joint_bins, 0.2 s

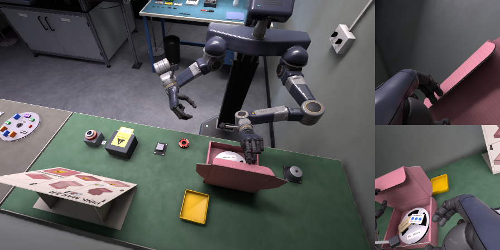R joints 63 64 -32 99 88 -95 62, 477 -264 1093, 6 86 -51, 94 -22 -26, 39, tips 15 19 124, 24 74 125, 6 74 125, -10 40 66, -21 39 60. L joints 8 86 -102 84 -19 -90 99, 659 6 1064, 91 20 -36, -36 0 -93, 35, tips 15 -21 124, 24 -75 126, 6 -68 124, -10 -40 66, -21 -39 60. Torso joints 493. Base. Camera 991 -182 1699, -58 -11 -81, -20 98 1

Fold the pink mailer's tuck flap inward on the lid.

126 129 128 126 127 129 127 105 128 128 128 128 128 128 128 128 128 128 128 128 128 128 128 132 128 128 136 127 125 127 101 128 130 128 128 128 128 128 124 128 128 128 128 128 128 128 128 128 128 128
